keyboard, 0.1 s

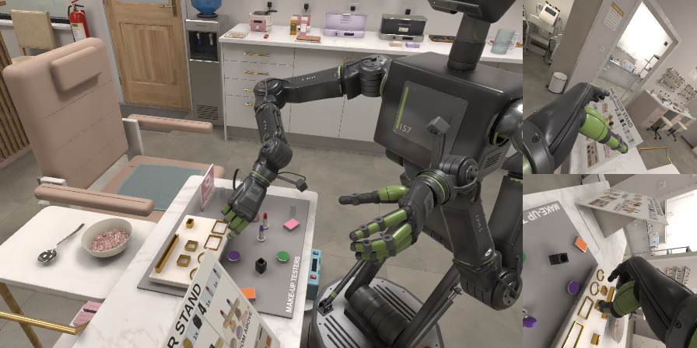R -60 612 663, -52 85 7, -19 -4 -98, 27, tips 15 16 124, 16 74 125, 6 43 74, -10 40 66, -21 39 59. L 151 359 415, -96 29 2, 7 17 98, 96, tips 15 12 123, 21 -106 124, 4 -106 125, -13 -107 122, -28 -104 102. Base. Camera 738, 1 56 83, 100 -2 0

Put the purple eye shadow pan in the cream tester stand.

R> f9 x5
